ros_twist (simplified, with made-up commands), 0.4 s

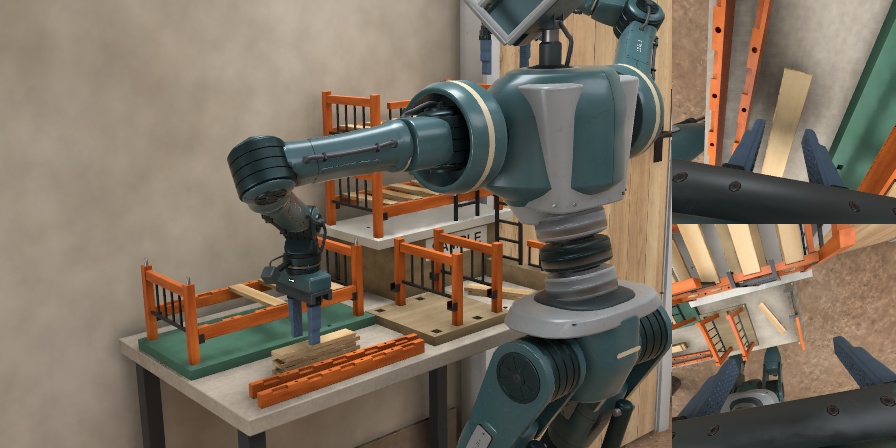R 389 -288 1281, -1 0 -100, 0 -100 0, 110. L 295 344 844, 0 0 -100, 100 1 0, 44. Base. Camera -958 1200 1406, 78 -58 -23, -60 -80 -4

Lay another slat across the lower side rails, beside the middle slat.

right_twist: {linear: {x: 0.000, y: 0.000, z: 0.000}, angular: {x: 0.00, y: 0.00, z: 0.00}}
right_gripper: {position: 0.110}
left_twist: {linear: {x: 0.001, y: -0.002, z: -0.033}, angular: {x: -0.02, y: -0.01, z: 0.00}}
left_gripper: {position: 0.044}
cmd_vel: {linear: {x: 0.000, y: 0.000}, angular: {z: 0.000}}
